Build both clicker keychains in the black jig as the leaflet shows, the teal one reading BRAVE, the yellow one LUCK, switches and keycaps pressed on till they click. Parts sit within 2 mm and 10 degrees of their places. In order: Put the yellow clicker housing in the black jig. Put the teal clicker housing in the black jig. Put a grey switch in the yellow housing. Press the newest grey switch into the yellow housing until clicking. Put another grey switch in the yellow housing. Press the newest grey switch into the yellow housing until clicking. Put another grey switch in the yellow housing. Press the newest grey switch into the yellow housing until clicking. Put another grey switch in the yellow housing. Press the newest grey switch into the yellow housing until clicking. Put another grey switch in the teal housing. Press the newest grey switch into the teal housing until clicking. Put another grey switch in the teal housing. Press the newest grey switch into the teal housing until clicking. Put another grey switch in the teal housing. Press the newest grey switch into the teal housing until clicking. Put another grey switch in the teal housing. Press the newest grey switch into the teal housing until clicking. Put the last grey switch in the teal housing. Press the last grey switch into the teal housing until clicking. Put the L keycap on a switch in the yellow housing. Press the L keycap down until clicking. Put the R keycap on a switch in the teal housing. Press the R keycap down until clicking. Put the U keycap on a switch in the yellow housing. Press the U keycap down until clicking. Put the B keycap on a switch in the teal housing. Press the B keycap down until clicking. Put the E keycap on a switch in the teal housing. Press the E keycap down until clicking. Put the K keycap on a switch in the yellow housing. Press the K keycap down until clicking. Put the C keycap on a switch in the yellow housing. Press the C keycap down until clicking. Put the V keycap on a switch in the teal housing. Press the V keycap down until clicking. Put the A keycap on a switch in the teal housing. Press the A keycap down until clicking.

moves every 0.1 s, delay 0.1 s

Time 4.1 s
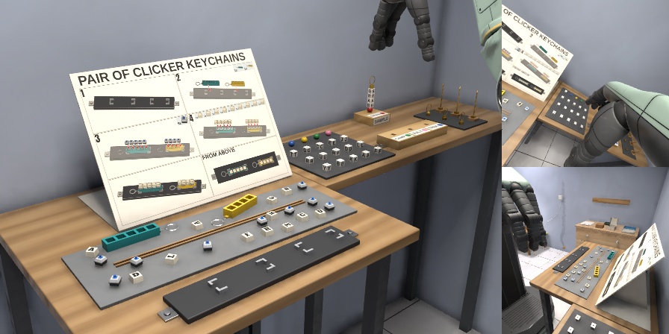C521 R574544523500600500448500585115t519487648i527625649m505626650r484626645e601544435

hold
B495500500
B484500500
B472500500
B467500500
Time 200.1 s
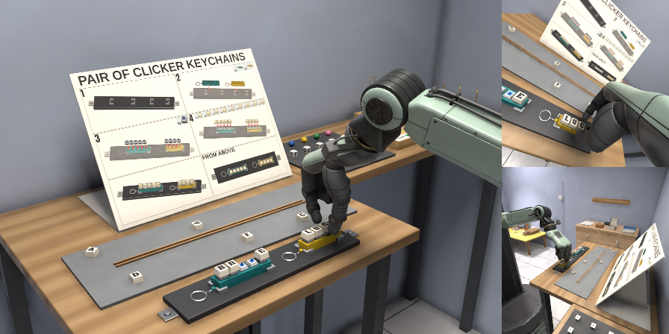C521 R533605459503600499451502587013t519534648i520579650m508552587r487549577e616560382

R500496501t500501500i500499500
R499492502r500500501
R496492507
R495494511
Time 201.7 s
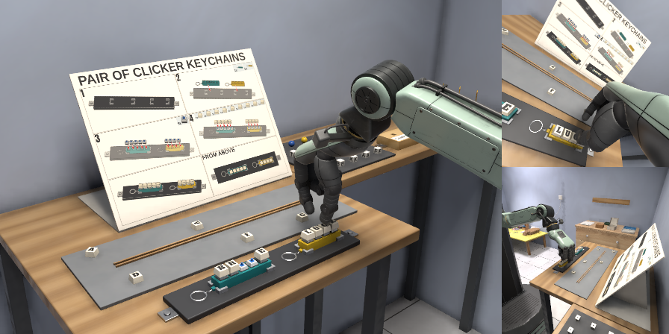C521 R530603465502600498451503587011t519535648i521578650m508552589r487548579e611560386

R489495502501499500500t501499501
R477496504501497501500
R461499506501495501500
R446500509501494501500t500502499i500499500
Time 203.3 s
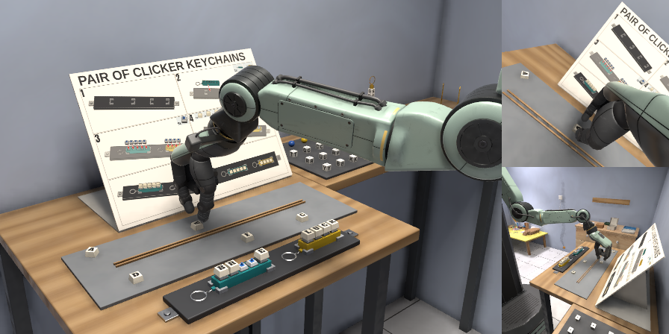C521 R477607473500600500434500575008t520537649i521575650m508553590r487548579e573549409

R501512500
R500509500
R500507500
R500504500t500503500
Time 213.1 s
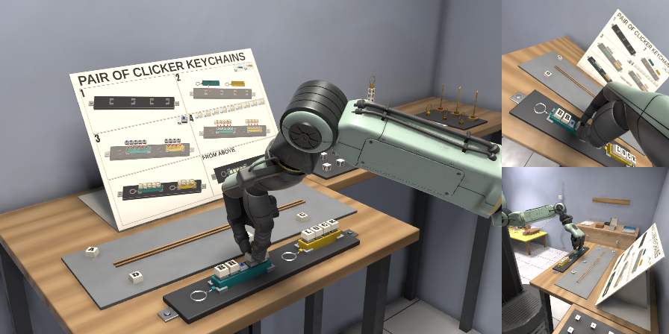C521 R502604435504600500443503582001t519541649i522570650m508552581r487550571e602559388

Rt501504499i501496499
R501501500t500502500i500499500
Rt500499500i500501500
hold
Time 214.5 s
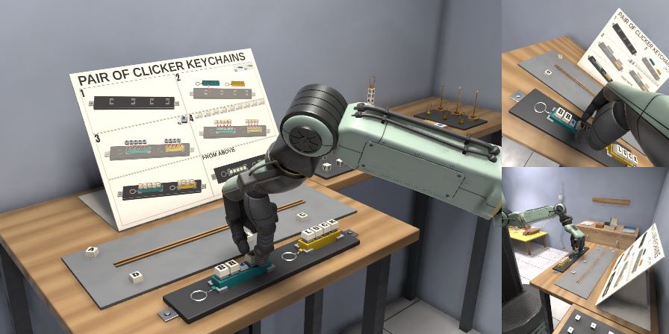C521 R502605435504600500443502582011t519534649i520578650m508552588r487548579e602559388

R499492502
R497492507
R494493511
R494497511
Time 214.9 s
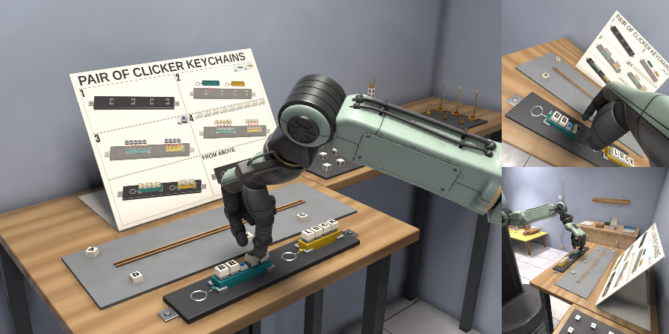C521 R500602438504600500442502582011t519534649i520578650m508552589r487548579e600559389

R496500509
R498503505
R499505501m500500501
R500509500
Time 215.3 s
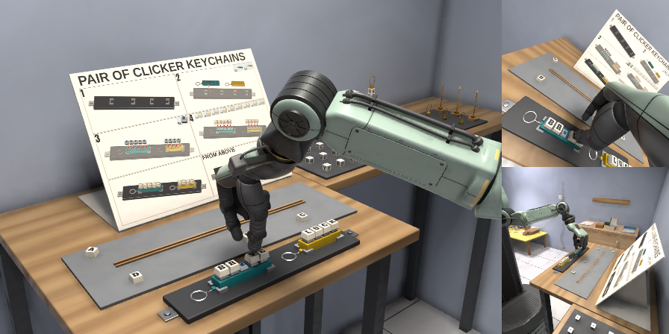C521 R499603440504600500443503582012t519534649i520578650m508552589r487548579e598559390

R500512500
R501512500
R501512500t502502499
hold
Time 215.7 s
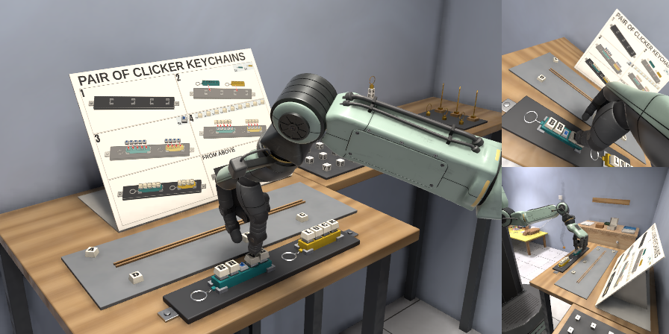C521 R499603440504600499442503582013t518533649i520578650m508552590r487548579e598559390

Rt503503500
R502509500
R501502500t504504500
R501495500
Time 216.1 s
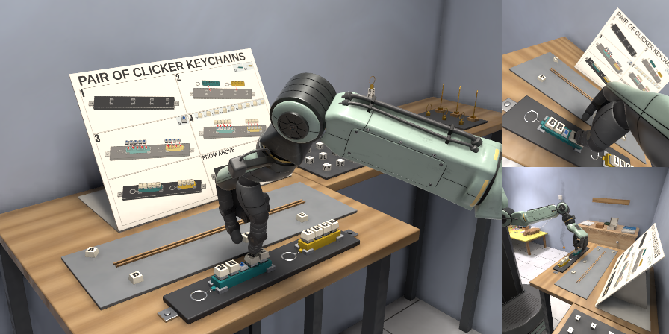C521 R499603440504600499442504582012t518534649i520578650m508552590r487548579e597559390

R500489500
R500485500t499500500
R501482500t498499500
R500481500
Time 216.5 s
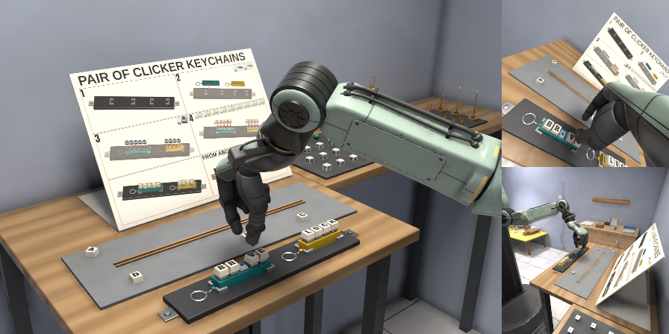C521 R499598440504600500443502582009t521536648i520578650m508552590r487548579e597559390

R500489500t499499500
hold
R500500500
hold
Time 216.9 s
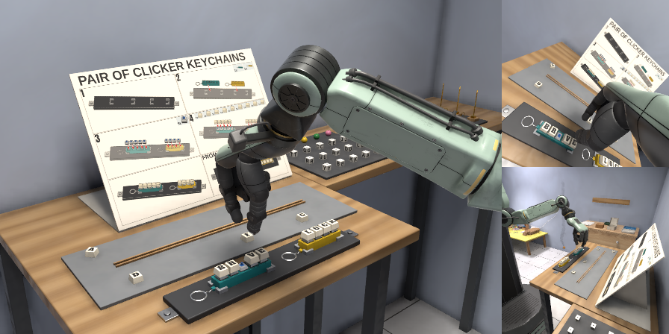C521 R499594440504600500443502582010t519535648i520578650m508552590r487548579e596558390

hold
hold
R500499500e498507501
R500499500e496513501
Re495516502
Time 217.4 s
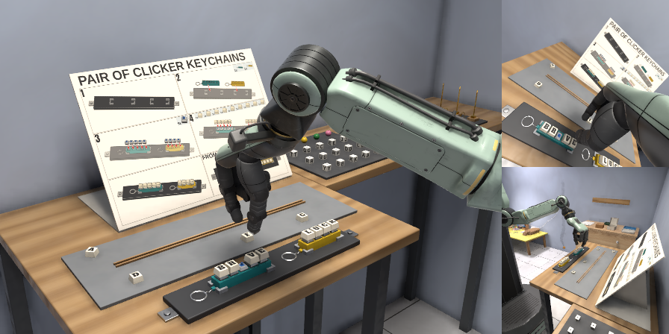C521 R499594440504600500443502582011t519535648i520578650m508552590r487548579e596559390

Re494515502
Re494516502
Re494515502
R500501500e495512502
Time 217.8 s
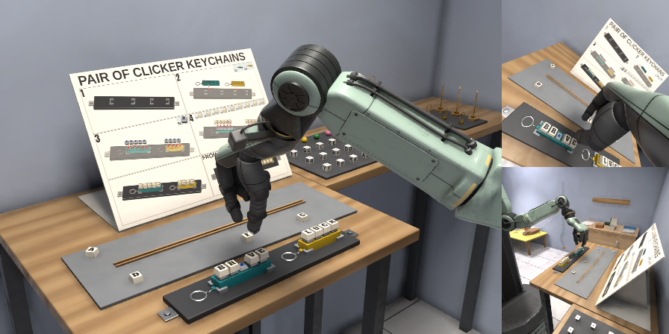C521 R499594440504600500443502582011t519535648i520578650m508552590r487548579e593568391

Re496508501
hold
hold
hold
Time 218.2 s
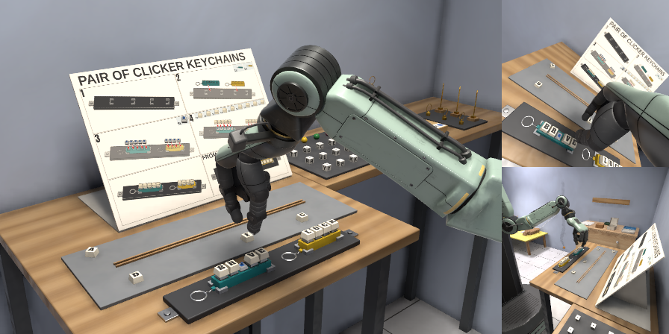C521 R499594440504600500443502582011t519535648i520578650m508552590r487548579e593570392

hold
R491500502500497500500
R479500504500494501500
R464502506500489501500
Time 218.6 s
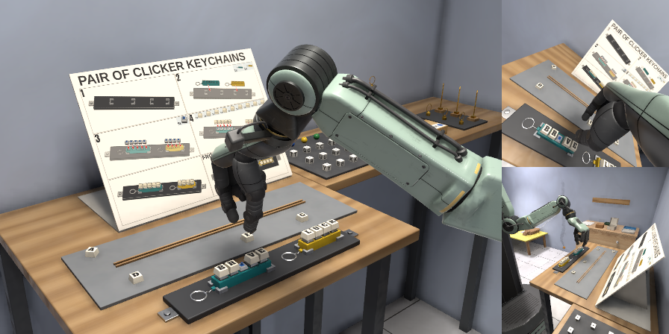C521 R496594441504600500440502580011t519535648i520578650m508552590r487548579e591570392

R452504508500484501500
R445507509500482501500
R441510510500481502500
R445511509500482502500
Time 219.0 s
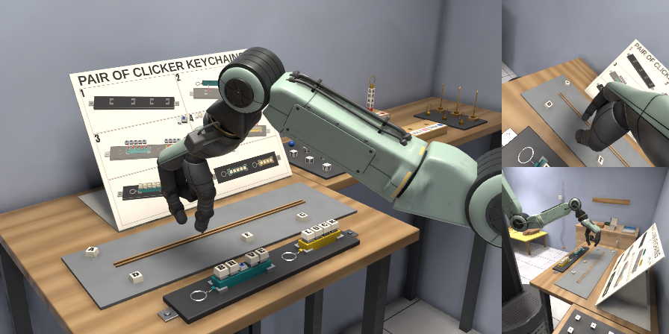C521 R475597444504600501423502563011t519535648i520578650m508552590r487548579e578566398

R450511508499483502500
R454511508499484503500
R458510508500486503500
R464510507500488502500
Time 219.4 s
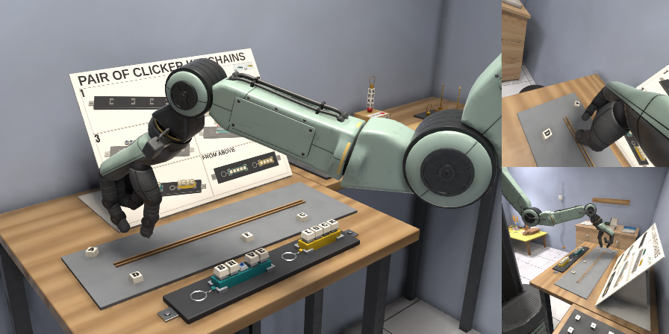C521 R453602447502600500409502542011t519535648i520578650m508552590r487548579e561556406

R466510506500489502500
R470509505500490502500
R475507504500492502500
R483505503500495502500
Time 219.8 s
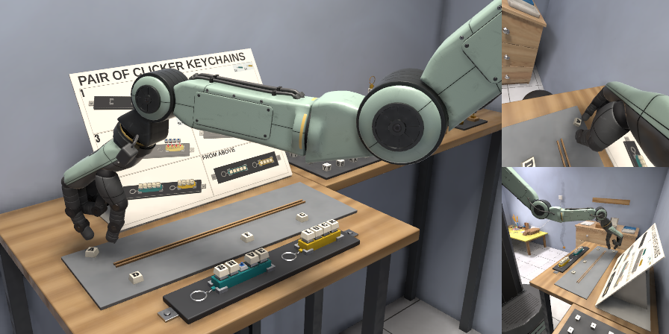C521 R438606450502600500404502526011t519535648i520578650m508552590r487548579e548545412

R493502501
hold
hold
hold
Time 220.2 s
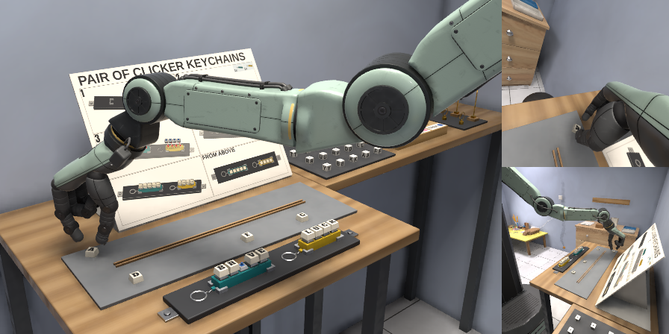C521 R435607450500600500403500523011t519535648i520578650m508552590r487548579e544541414

R500506500
R500511500
R500511500
R500509500
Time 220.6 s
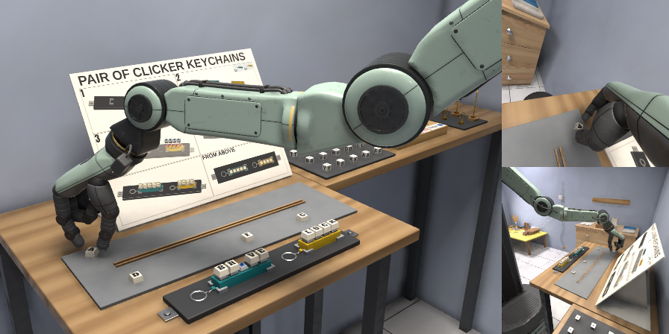C521 R435610450500600500403500523011t519535648i520578650m508552590r487548579e544541414

R500507500
R500504500i500497500
Rt500504500i501494500
R501502500500499500500i501494500
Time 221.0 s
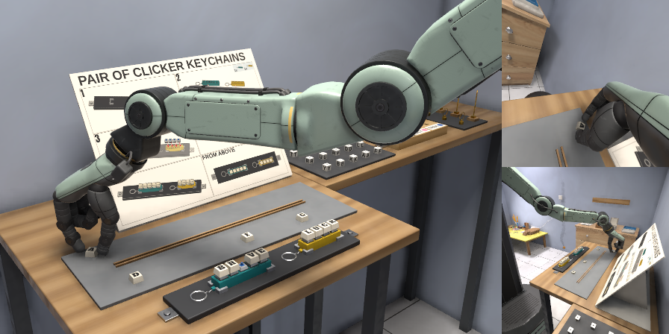C521 R435612450500600500403500523009t519536648i521576651m508552590r487548579e543540414

Ri501493499
Rt500503500i501492499
Rt500503500i501492499
Rt500503501
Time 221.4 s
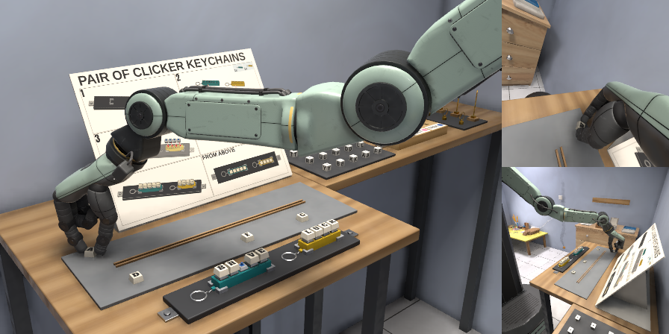C521 R435612450499600500403499523003t519540648i521571651m508552590r487548579e544540414

Rt500502499i500496498m500500499
Rt501504499i501494498m500500497r500500497
R501501499t501504498m500499496r500500496
R503498499t500506499i501492499m500500496
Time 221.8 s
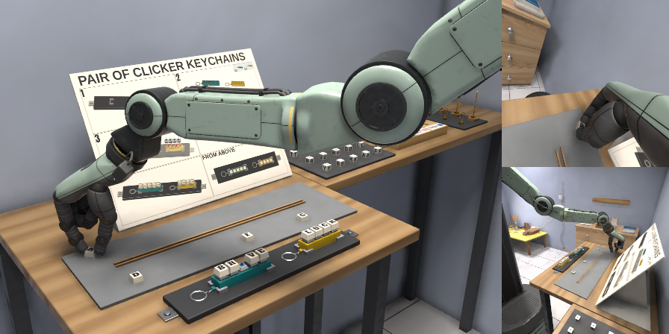C521 R435612450499600500403499523002t520540649i521570650m508552588r487548578e544540414

R512496497500498500500i501493498m500500496r500500497
R521494495500495500500m500500496r500500497
R531495492500493499500
R537495491499491498500t501506498m500501497r500501498
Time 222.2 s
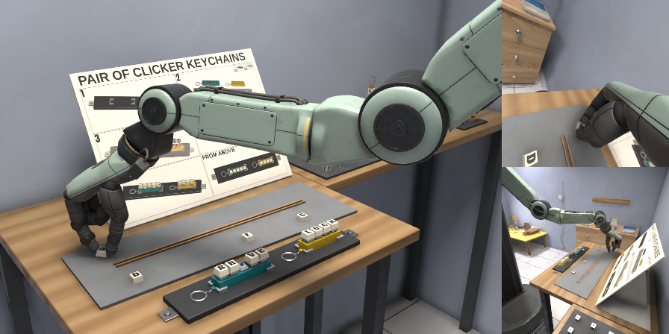C521 R442610448500600500402500518001t519540649i522568650m508552583r487548574e549546413

R540497490499490498500
R546498488499489498500
R550500487499488498500
R542500489499490498500r500501499
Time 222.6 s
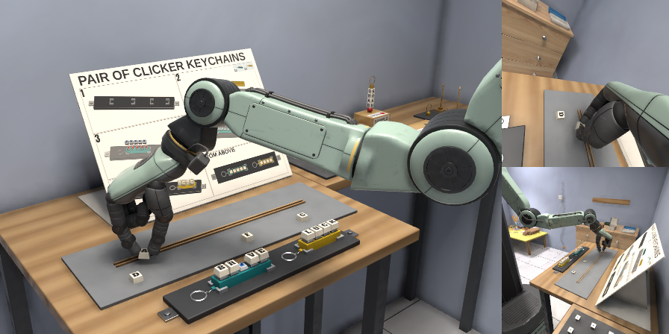C521 R463609443502600500400502500002t519539649i522568650m508553581r487549572e569560408

R529500493500493498500
R514500496
R503501499499498499500
hold
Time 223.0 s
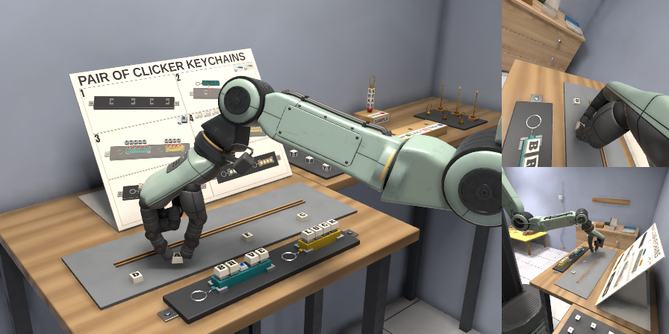C521 R471609441503600501400503493002t519539649i522568650m508553580r487550571e574563406

hold
R500500501500502498500
R498501501500503496500
R497502501500502497500
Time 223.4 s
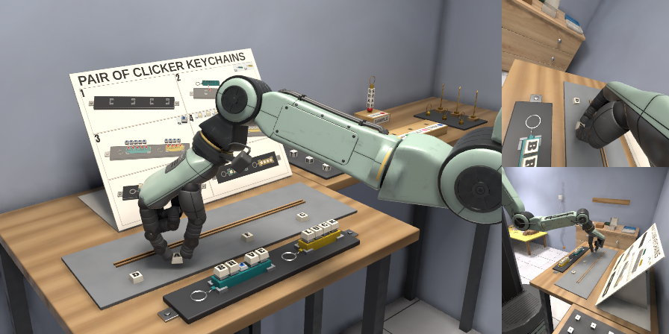C521 R471609441505600500400505495002t519539649i522568650m508553580r487550571e573562406

R498504501500501498500
R499505500
R500504500t502507498i501496499
R500503500
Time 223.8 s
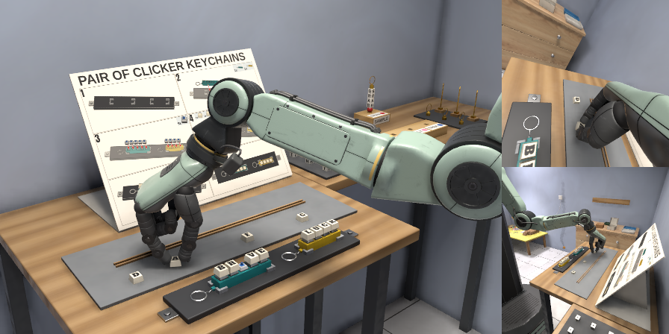C521 R470611442508600500400508496002t519540649i522568650m508553580r487550571e571561407

hold
R500501499
hold
hold
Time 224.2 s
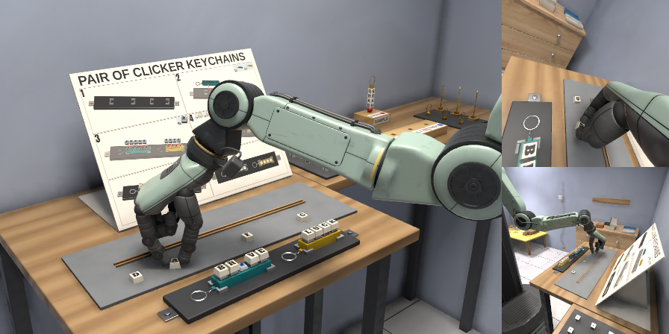C521 R470612442507600500400507496002t520540648i522569651m508553580r487550571e571561407

Rt500503499i500497499
Rt500499500i500499500
Ri500501500
hold
